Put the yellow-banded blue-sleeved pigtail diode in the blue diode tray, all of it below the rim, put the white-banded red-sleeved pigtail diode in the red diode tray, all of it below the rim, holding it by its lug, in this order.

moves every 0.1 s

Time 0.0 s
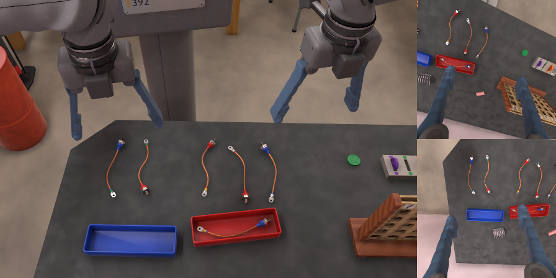C555 R465622347500600500598500520124e382565348 L552618353500600500598500520124e612552411

R500500500500500500460
R502501499500502500460 L504499502500499500500
R506503498500504500460 L510497504500496500500
R514505496500509500500 L522494508500492500500
R522508493500515500460 L535493512500487500500
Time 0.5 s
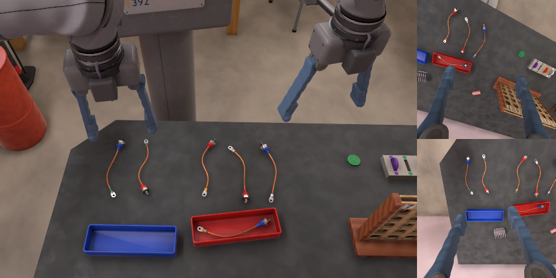C555 R468623346500600500599500513084e384566347 L556616355500600500596500526124e614553414

R529511490500520500460 L545496516500484500500
R532513489500522500460 L550501518500482500500
R533514488500523500460 L543505516500484500500
R533516488499524500460 L532506512501488499500
R534518488499524500473 L519505507501493499500
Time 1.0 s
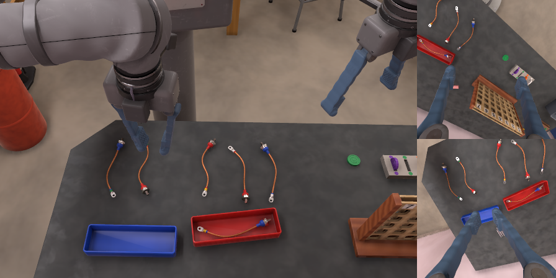C555 R481628342500600501598501483025e398570342 L573617362499600500589501546124e622559430

R534519488499524499500 L509503503
R534521489499524499500
R534522488499524499500
R534524489500523500500e533523495 L500500500
R534525488500523499500
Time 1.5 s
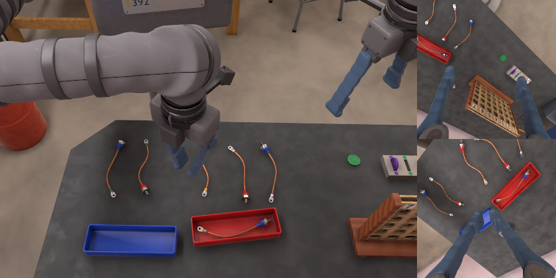C555 R497639336499600501584501445014e413577339 L576618362500600500587500549124e622560431

R533527489499523499500
R533528488499524499500
R534530488499524500500
R534531488499524500500
R534533489499524500500
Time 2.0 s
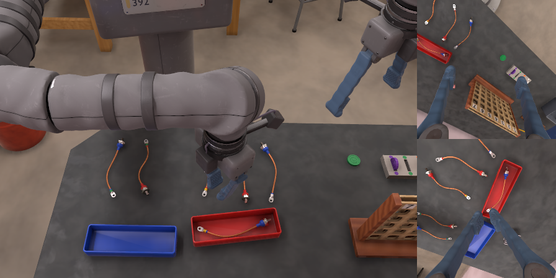C555 R512651331499600500558501419014e428587338 L576618362500600500587500549124e622560431

R533535488499523499500
R533536488499523499500
R532535488499522499500
R527530491499519499500
R520522493499514499500e521519508
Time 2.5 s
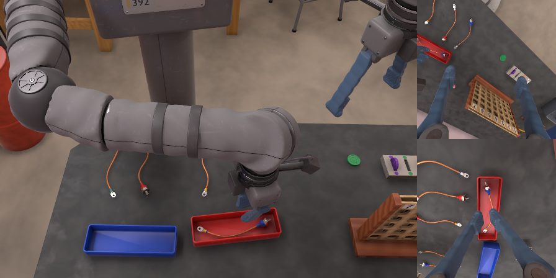C555 R526666327499600501529501404014e443598342 L576618362500600500587500549124e622560431

R512513496499508499500
R506506498499504500500
hold
hold
hold
R504508500499497499500
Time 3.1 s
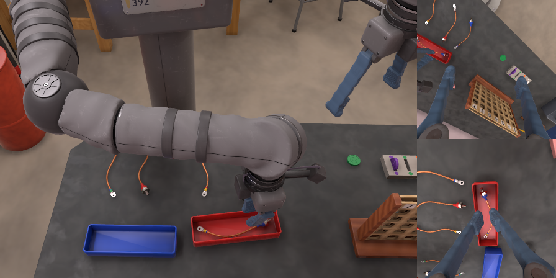C555 R528668326499600500524500403014e447601344 L575618362500600500587500549124e623560431

R507516500498495499500
R509526501497494499500
R508531500497495499500
R505531501
R502526500
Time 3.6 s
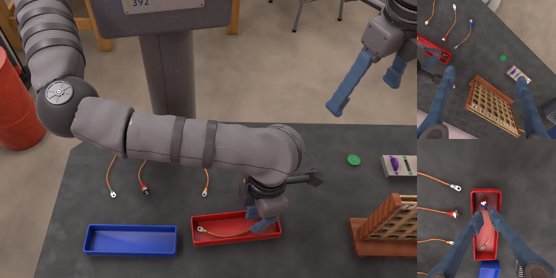C555 R531679326501600497530497405014e449607345 L576618362500600500587500549124e623560431

R500519500500499500500
R500514499
R500508500
hold
hold
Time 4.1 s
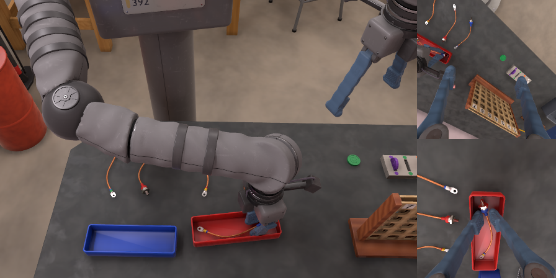C555 R531684326501600497531497405013e450609346 L575618362500600500587500549124e623560431

hold
hold
R500503500500500500494
R500503500500500500494
R500503500500500500494
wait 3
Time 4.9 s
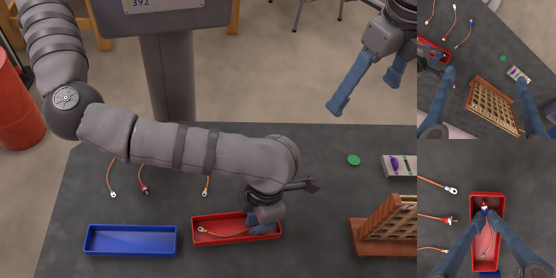C555 R531685326501600497531497405005e450610347 L575618362500600500587500549124e623560431

hold
hold
R500496500
R499489500
R497477500
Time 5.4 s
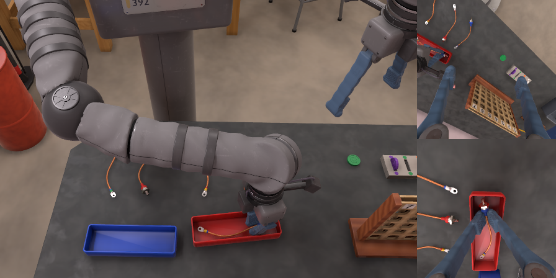C555 R531683326501600497531497405005e450609346 L576618362500600500587500549124e623560431

R493467501e490484493
R484460500
R475458500500501500500
R464458500501503500500
R457461501501504500500
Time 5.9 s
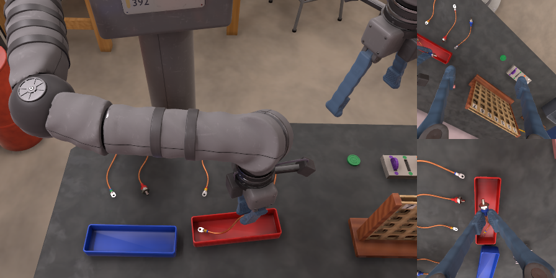C555 R523667326501600496530496405005e440600341 L576618362500600500587500549124e623560431

R456467501501505501500
R460473500501505501500
R468475500502505501500e472488496
R475473499502506501500
R479470498502506501500
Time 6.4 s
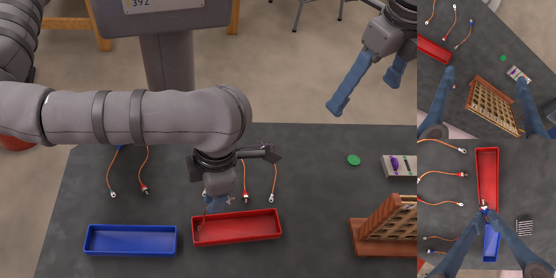C555 R508655326501600497524497403005e424593338 L575618362500600500587500549124e623560431

R477468496501506501500
R470472495501506501500
R461478494501506500500
R452487493501506500500
R444493492501506500500e449499506
